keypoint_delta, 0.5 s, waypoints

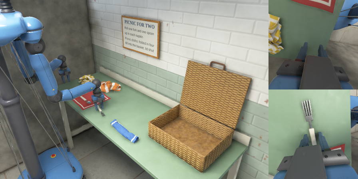R -313 928 1442, 0 100 0, -89 0 -46, 37. L -669 840 1788, 0 100 0, -76 0 -66, 40. Base. Camera 1772, -1 47 88, 100 3 0

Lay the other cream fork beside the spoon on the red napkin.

R500510502496501498503501502 L500500500 B500500500
